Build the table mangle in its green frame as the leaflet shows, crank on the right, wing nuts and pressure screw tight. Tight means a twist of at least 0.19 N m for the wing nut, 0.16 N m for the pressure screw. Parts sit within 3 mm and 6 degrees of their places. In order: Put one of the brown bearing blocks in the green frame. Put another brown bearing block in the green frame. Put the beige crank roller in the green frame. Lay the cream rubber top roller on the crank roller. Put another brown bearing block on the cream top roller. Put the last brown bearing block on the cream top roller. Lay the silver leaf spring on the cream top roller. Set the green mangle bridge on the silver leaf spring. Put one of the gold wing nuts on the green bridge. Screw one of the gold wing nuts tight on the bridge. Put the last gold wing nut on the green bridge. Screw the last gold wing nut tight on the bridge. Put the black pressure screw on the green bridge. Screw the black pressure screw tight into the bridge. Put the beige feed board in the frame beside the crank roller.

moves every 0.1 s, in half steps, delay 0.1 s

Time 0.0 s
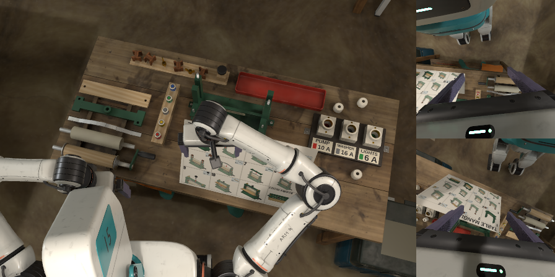C571 R500769334500600500400500500128e561729301 L424779307500600500400500500128e350728309

hold
B501500497
B503500489
B506500477
L502500501 B510500466
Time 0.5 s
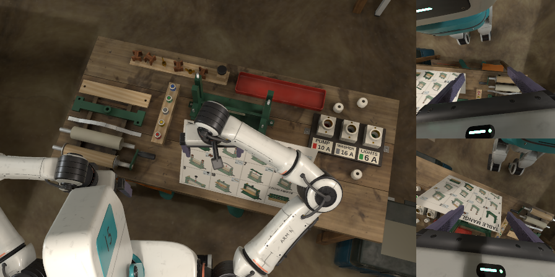C571 R502769333500600500400500502128e562729300 L425779309500600500400500502128e351728311

B513499456
R503500499 B515499447
L502500501 B517499439
B519499432
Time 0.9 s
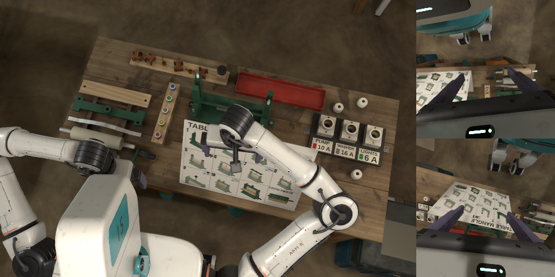C571 R516769331500600500401500517128e570729290 L437779317500600500401500517128e363728329

B521499428
B522499425
B522498424
L501500498 B521498425
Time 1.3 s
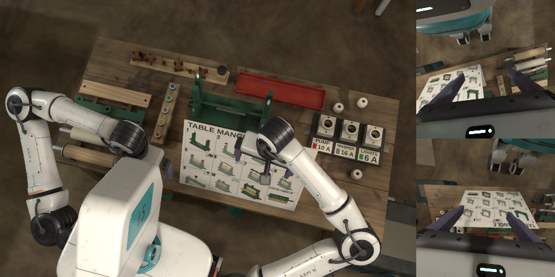C571 R537769323500600500408500539128e580730271 L456779328500600500408500539128e386728355

B520499427
B519499431
B518499436
B516499443
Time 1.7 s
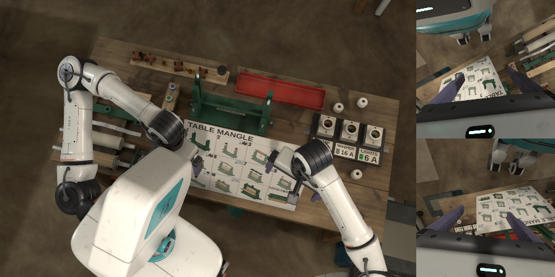C571 R555769310500600500419500558128e586730250 L478779333500600500419500558128e416728375

B514499452
B511499462
R499500502 B508500472
L497500501 B505500483
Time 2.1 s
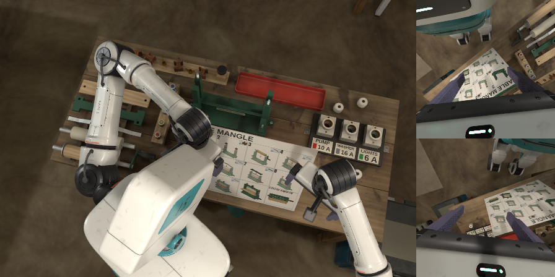C571 R565769300500600500427500569128e587730235 L492779334500600500427500569128e438728385

hold
R499500502
hold
hold
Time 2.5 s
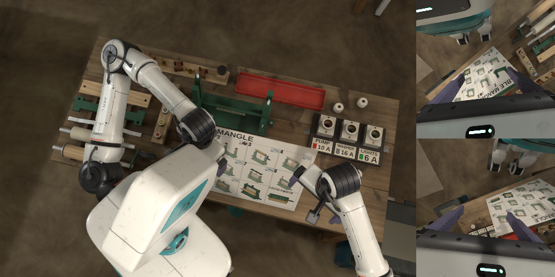C571 R566769299500600500429500570128e587730233 L493779334500600500429500570128e443728387

hold
R514500486e499496480 L495492523500496500495
R530500469e497492457 L486484546500490500487
R544498455e494492441 L481484562500480500500e436496506
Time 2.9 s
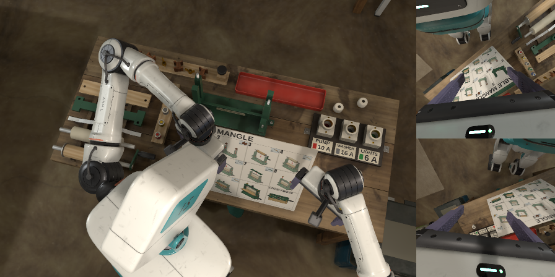C571 R569769297500600500429500570128e587729231 L492777337500600500427500568128e441729387

R555500445e490492431 L479486572500470500479e427494502
R559500443e489494433 L478490577500466500500e433506504
R554500447e491502444 L477494578500464500491e442514505
R545500458 L479498579502464501500
